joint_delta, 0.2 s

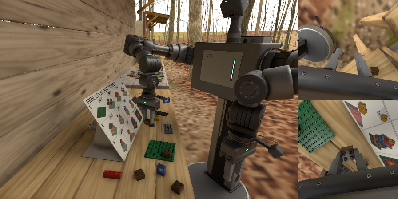R joints 102 18 -111 111 -70 5 -22, 470 -128 849, 0 0 -100, 41 -91 0, 31. L joints 104 47 -116 124 -72 -1 72, 430 310 843, 1 0 -100, 100 -5 1, 41. Torso joints 662. Base. Camera 878 508 1237, -51 -79 -34, -84 54 1

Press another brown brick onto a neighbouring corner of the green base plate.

R495438502423502522429469 L500501500500500500498500 B500500500
